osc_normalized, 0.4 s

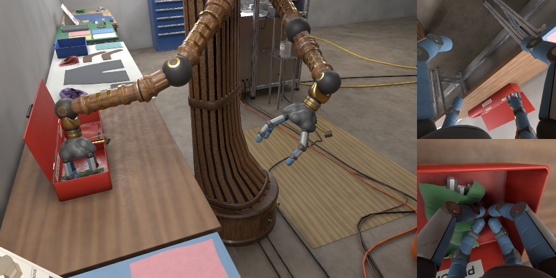R -218 -911 878, 21 -19 -96, 2 -98 20, 17, tips 0 -18 178, 18 0 178, 0 18 179, -18 0 178. L 407 -547 990, -44 -39 -81, 70 -72 -2, 160, tips 0 89 179, 90 0 179, 0 -90 179, -90 0 179. Base. Camera 642 -1505 1599, -41 76 -51, 89 46 -3

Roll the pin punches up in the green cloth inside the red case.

[-0.019, 0.025, -0.005, 0.047, 0.066, 0.000, 0.73, 0.000, -0.023, 0.005, 0.011, 0.000, 0.000, 0.000, 0.011, -0.001, -0.010, 0.000, -0.001, 0.000, 0.000, 0.000, 0.000, 0.000, 0.000, -0.63, 0.000, 0.000, 0.000, 0.000, 0.000, 0.000, 0.000, 0.000, 0.000, 0.000, 0.000, 0.000, 0.000, 0.000, 0.000]
